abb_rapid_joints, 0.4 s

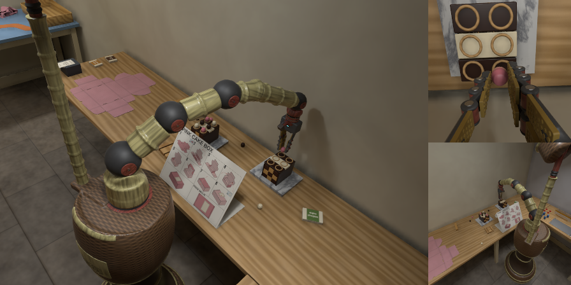R joints 27 56 14 45 0 66 -13, 749 -366 170, -1 0 -100, 24 97 0, 23. Torso joints 312. Base. Camera -502 -670 1222, 66 38 -65, 54 -84 7
MoveAbsJ [27.0,55.8,14.0,44.6,-0.1,65.9,-13.2], vmax, fine, tool0;
g_MoveTo 23.3;
Set_torso [311.7];
Set_base [0.0,0.0,0.0];

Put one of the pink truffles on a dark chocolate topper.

MoveAbsJ [26.6,57.0,14.1,43.9,-0.1,65.0,-12.8], vmax, fine, tool0;
g_MoveTo 20.9;
Set_base [-0.1,0.0,0.0];
